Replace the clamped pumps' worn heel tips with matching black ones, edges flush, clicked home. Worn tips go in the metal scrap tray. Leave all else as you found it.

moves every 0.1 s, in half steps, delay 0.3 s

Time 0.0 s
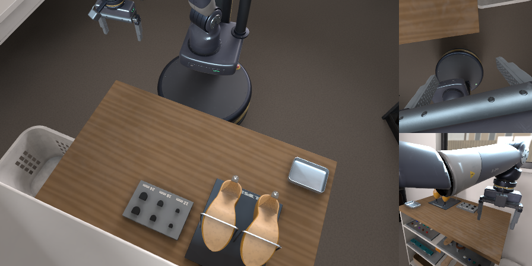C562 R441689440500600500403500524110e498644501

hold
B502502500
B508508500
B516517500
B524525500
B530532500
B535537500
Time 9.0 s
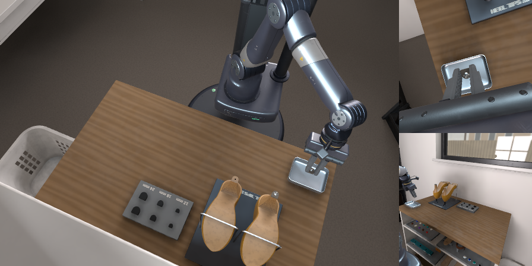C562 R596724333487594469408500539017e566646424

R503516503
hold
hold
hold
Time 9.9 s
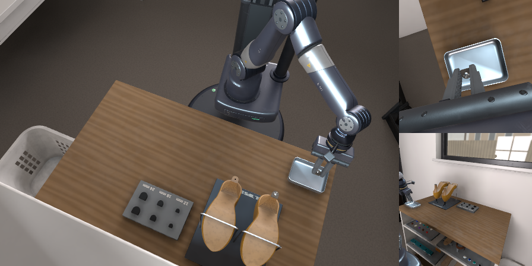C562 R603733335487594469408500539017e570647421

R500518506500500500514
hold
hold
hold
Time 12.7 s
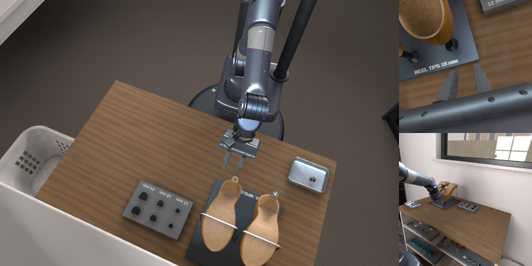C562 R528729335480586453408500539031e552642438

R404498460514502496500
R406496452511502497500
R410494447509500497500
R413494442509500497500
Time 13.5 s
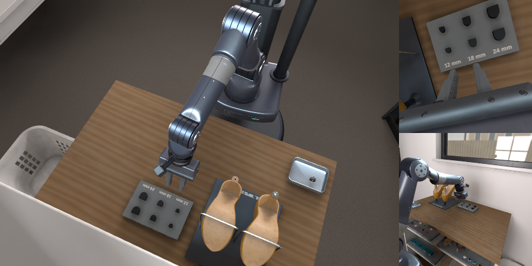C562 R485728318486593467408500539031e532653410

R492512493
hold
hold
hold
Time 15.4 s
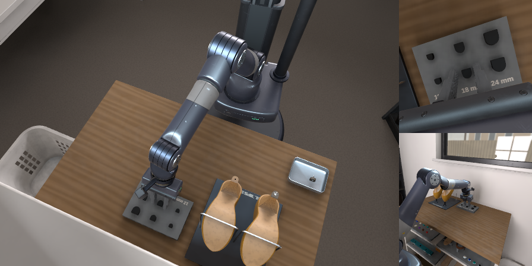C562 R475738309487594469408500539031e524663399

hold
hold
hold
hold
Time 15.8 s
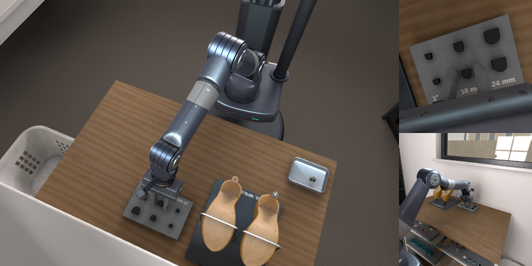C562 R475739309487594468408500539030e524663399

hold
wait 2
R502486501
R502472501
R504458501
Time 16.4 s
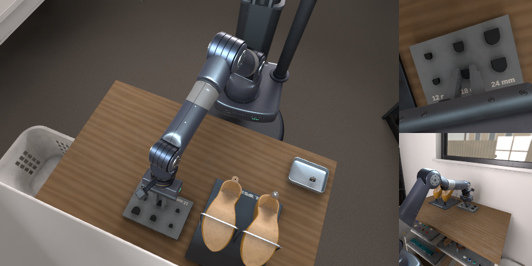C562 R475739309487594468408500538017e524663399

R509452505
R527442506
R550432507
R568428511
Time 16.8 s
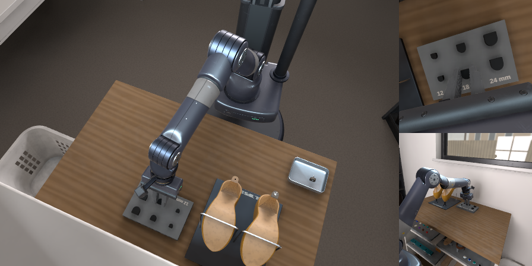C562 R476732309487594468408500538017e524662400

R578432512500500500500
R580430512
R576428511
R576428511
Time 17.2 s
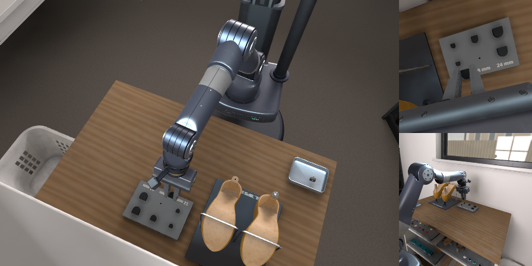C562 R488718310487594468408500538017e531657404

R576426511
R578428512
R579434510
R577440509
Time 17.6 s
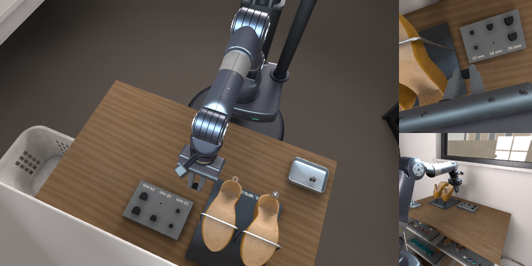C562 R505702312487594468408500538017e539651411

R568452509
R556476507
R541502504
R524518503
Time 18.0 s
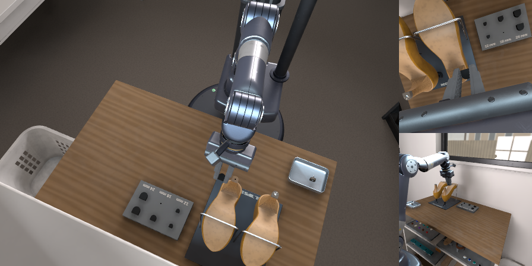C562 R522689314487594468408500538017e546649414

R510524503
R501518503
hold
hold
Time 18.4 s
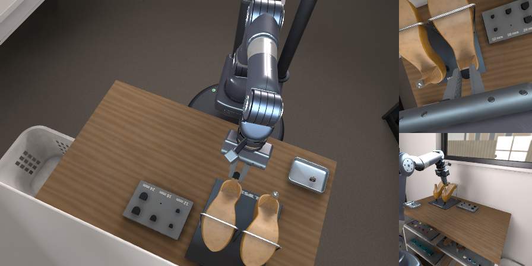C562 R530690315487594469408500538017e549648416

hold
hold
hold
R497500501
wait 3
R499502502
R499506502499500502500
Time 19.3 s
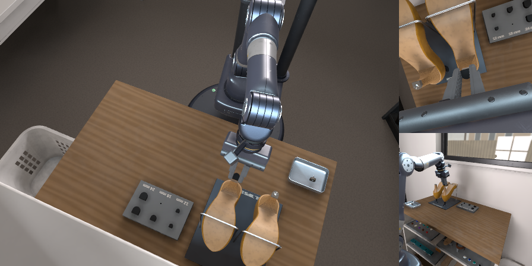C562 R530691315487594468408500538017e549648417

R497506501
R499504502
R499504502
R499504502
hold
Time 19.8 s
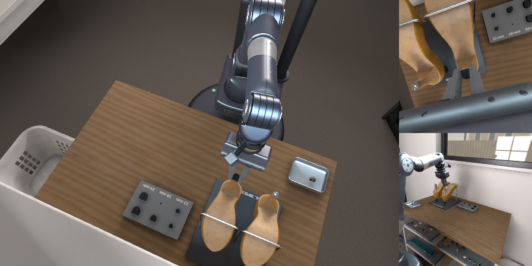C562 R530693315486594468408499538017e549648417

hold
R499506502502500501500
R499512504
R501516504
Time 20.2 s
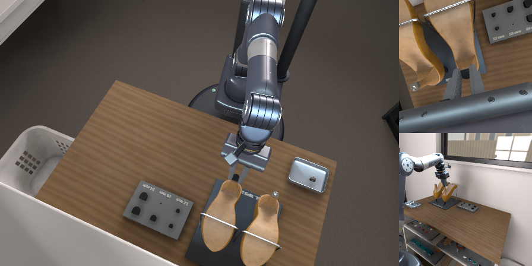C562 R530693315486594468408499538017e549647417

R500518506
R500520506
R500524506
hold
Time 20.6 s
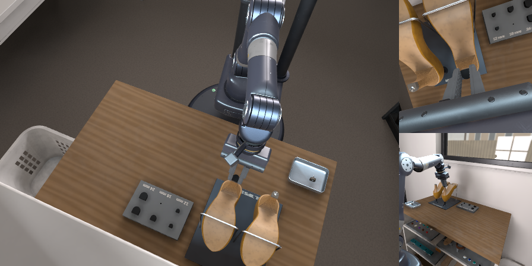C562 R530694315485593467408499538017e549647418

hold
R501512504
R499506504
R499502502
R499496502
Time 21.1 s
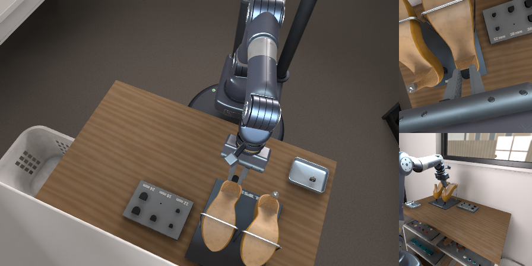C562 R530695315485593467408499538017e549647418

hold
hold
R499496502500500500514
hold
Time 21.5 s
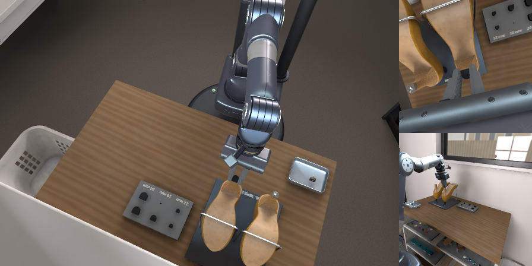C562 R530696315486594469408499538017e549648417

hold
hold
hold
hold
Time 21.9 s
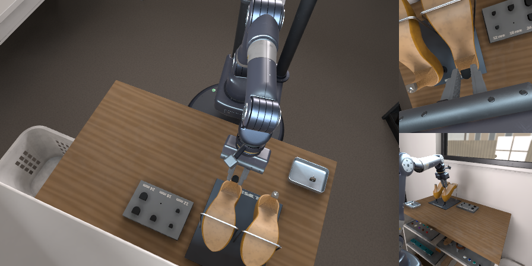C562 R530695315486594469408499538025e549648417

R499480502
R503464499
R516466495
R531474489
R555484479498500499500
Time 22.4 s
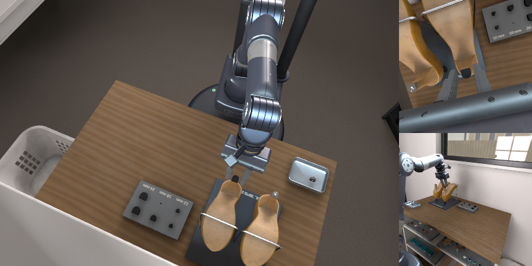C562 R530693315486594469408499538031e549648417

R574494471
R582498467
R577500467501500498500
R558500474
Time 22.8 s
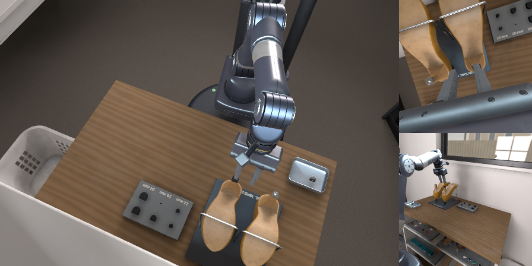C562 R537688312486594469408499538031e551649413

R536500484
R518500495
hold
hold
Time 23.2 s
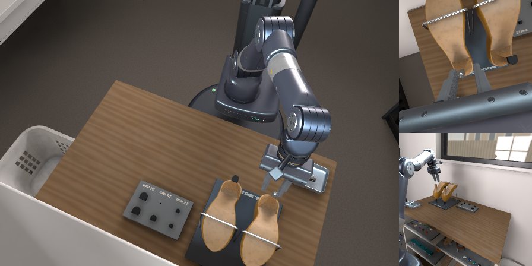C562 R553688305486594469408499538031e556653405

hold
hold
R499508502498500499500
R499520504
R499526504
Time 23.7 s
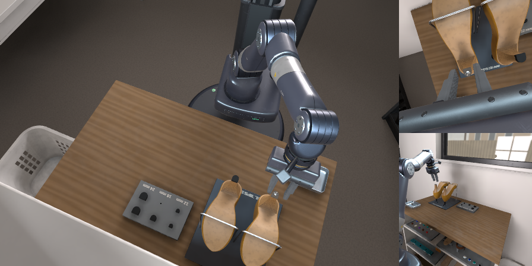C562 R556688304487594469408500538031e557654404

R499524504
R499520502
R499514502
R499508502
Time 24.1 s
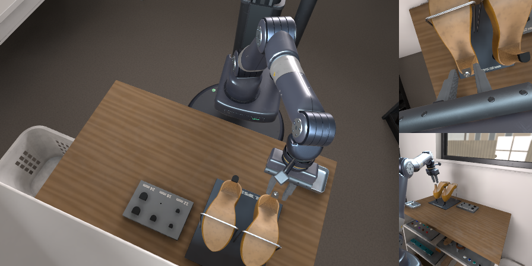C562 R556692304487594468408500538031e557653406

hold
hold
R499498502500500500469
hold
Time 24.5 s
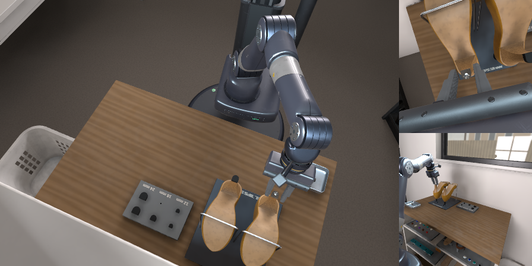C562 R556695304487594468408500538031e557652407

hold
hold
hold
hold
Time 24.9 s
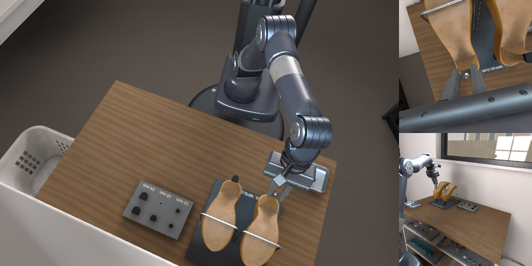C562 R556695304487594468408500538018e557652406

R499492502
R499484502
R499476502
R499466504
R503460509
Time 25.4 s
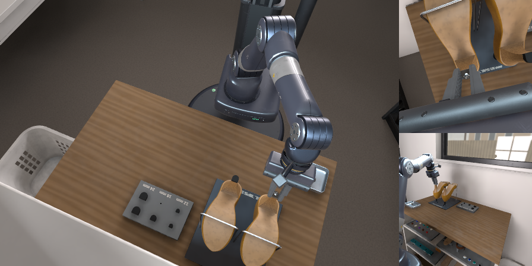C562 R556695304487594469408500538017e557652406

R510468516
R521494527
R531520541
R546544554
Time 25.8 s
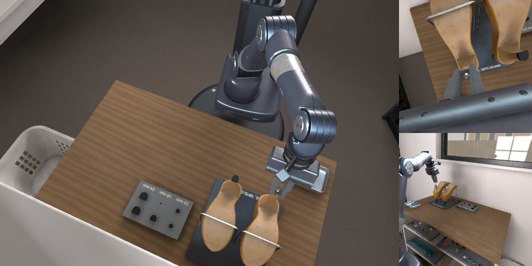C562 R556689305487594468408500538017e557652406

R553558558503500499500
R559566558
R561566554
R561568554
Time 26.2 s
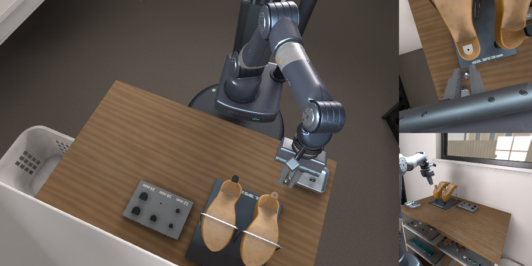C562 R565696314487594468408500538017e559648415

R561570554
R561568554
R562568555498500499500
R556566549
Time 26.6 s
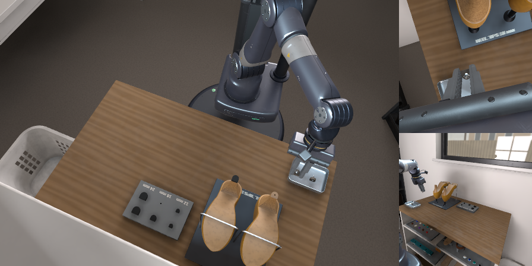C562 R579711326487594469408500538017e561645424

R544560539
R526548523
R509536511
R501518504
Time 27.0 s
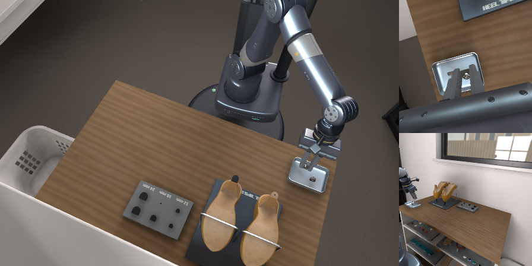C562 R592726337486594468408500539017e564644428

R499504502
hold
hold
R498508499
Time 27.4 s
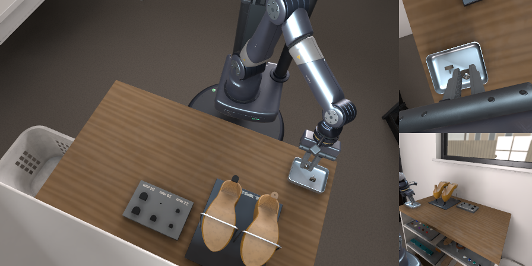C562 R594733339487594468408500539017e565645427

R498518499
R497522501
R499520502
R500518500
R500516500500500500514
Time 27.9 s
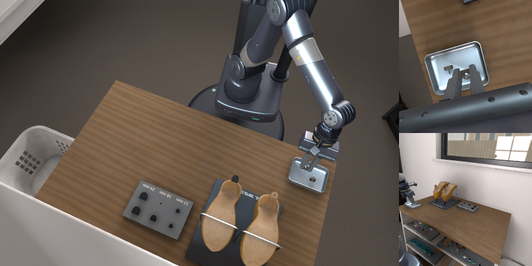C562 R594735339487594468408500539017e566645426

R497510501
hold
hold
hold
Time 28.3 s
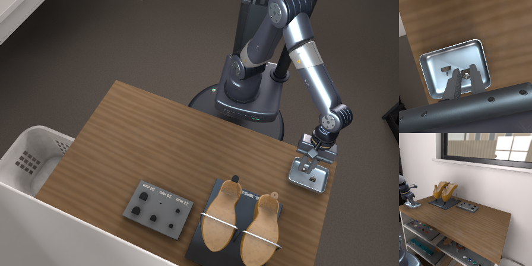C562 R594739339487594468408500539023e567646425

hold
hold
hold
hold
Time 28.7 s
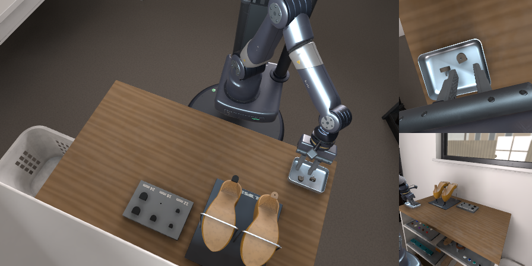C562 R594740339487594468408500539031e567646425

R497480501
R496460501
R477452501
R454454500
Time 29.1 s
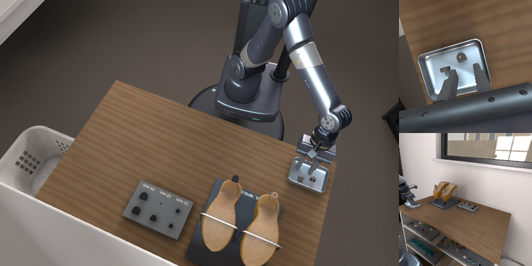C562 R594739339487594468408500539031e567646425

R425464498
R403478497497500501500
R394488498
R389492499497500501500
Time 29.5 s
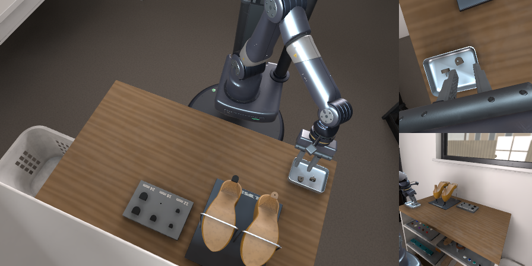C562 R589730339487594468408500539031e563644429

R388492496
R390490497497500503500
R392488498
R390486495497502503500
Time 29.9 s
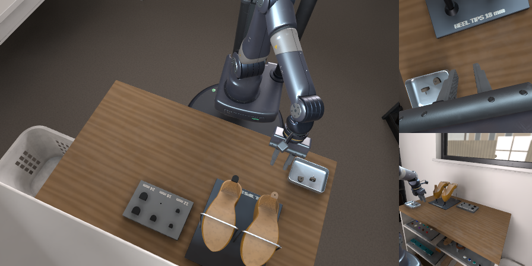C562 R567727338487593467408501538031e557642435

R392486491
R390486489
R395488482
R394492477
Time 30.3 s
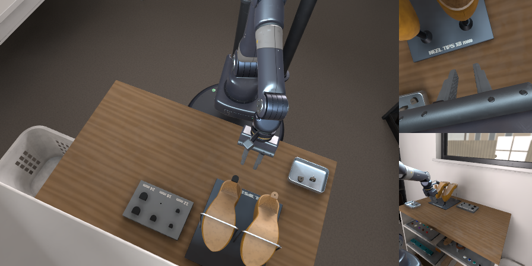C562 R543724337486593465408500539031e553642438

R397496468500500500500
R400498458502500501500
R403504447502500501500
R414508440503500499500
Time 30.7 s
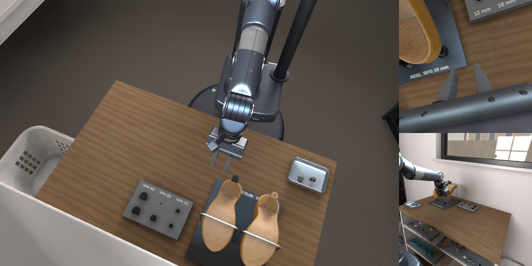C562 R519722334485592465408500539031e549643433

R416510434
R419510431502502501500
R422510428
R424512428500500500500
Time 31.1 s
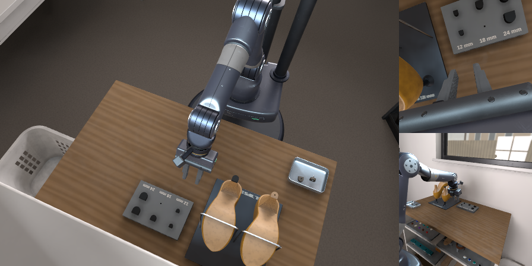C562 R498723322487593467408500538031e539649417

R430518434500500500500
R438522443
R462522461
R479522479
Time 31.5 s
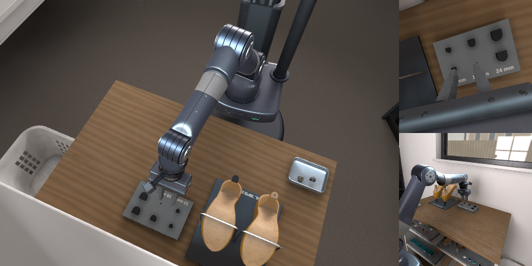C562 R480725307487594468408500539031e527661400

R492512493
R498504499500500500500
hold
hold
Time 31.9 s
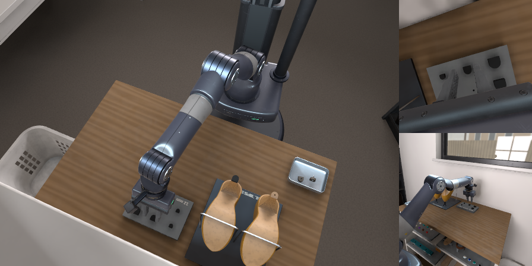C562 R471731297487594468408500539031e520673390

hold
hold
hold
R501496503
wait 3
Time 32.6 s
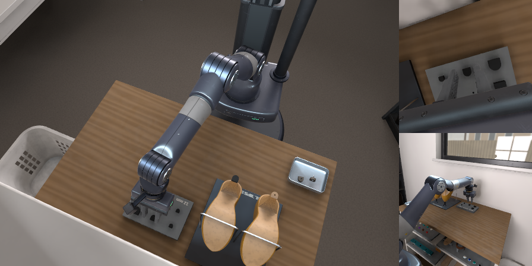C562 R470732297487594468408500539031e519673390

R501510503
R501520503
R502524501
R502524501
R501522503
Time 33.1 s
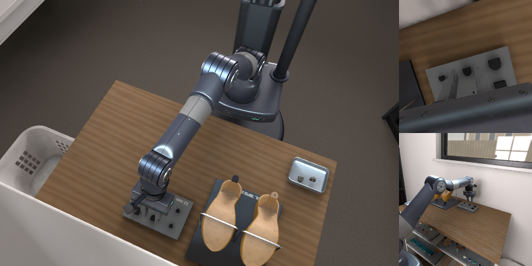C562 R470732297487594469408500539031e519673390

R501516503
hold
hold
R499498502500500500469
